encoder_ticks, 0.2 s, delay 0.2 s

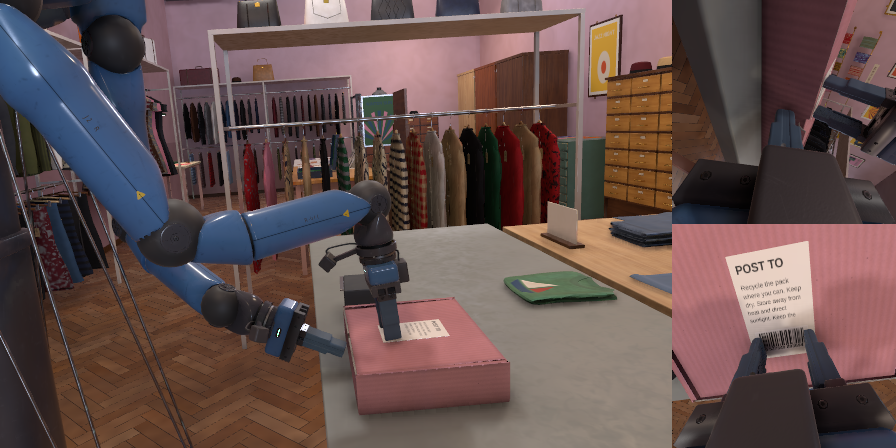R joints -20 22 75 -2 -91 20, 565 -47 77, 11 0 -99, -1 -100 0, 47. L joints -48 -7 80 104 34 -2, 473 -38 41, 91 -20 -37, 36 -8 93, 0. Torso joints 753. Base. Camera 429 -891 430, 6 98 -19, 99 -8 -7
1819,2299,2905,2023,1007,2279,47,1504,1965,2962,3233,2433,2025,0,753,0,0,2048

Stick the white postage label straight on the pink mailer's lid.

1822,2296,2949,2024,969,2275,53,1486,1931,3018,3271,2452,1989,15,753,0,0,2048
